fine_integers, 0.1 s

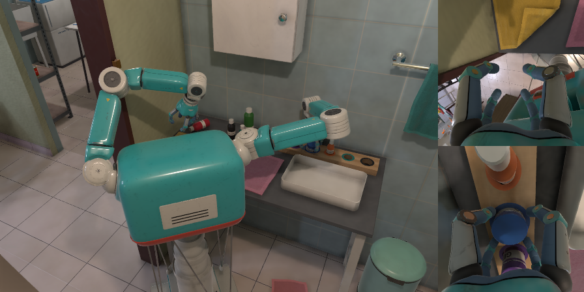R 226 -649 51, -8 -9 -99, 5 99 -9, 69, tips 0 -41 123, 41 0 123, 0 41 123, -41 0 123. L 268 -57 275, 34 30 -89, 1 -95 -31, 56, tips 0 34 123, 35 0 123, 0 -35 123, -35 0 123. Base. Camera -925 95 1020, 78 -20 -59, -27 -96 -3
22611,-64881,5145,-836,-30547,1419,6895,0,-4144,12296,4096,0,12337,0,4091,12307,-4102,0,12328,26811,-5652,27528,-27830,714,-4937,5553,0,3441,12287,3452,0,12326,0,-3452,12326,-3453,0,12325,0,0,0

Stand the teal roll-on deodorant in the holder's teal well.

22870,-64599,5725,-831,-30548,1420,6906,0,-4118,12293,4180,0,12338,0,4073,12313,-4139,0,12332,26813,-5653,27530,-27830,714,-4936,5567,0,3439,12292,3426,0,12333,0,-3425,12333,-3427,0,12332,0,-2,5
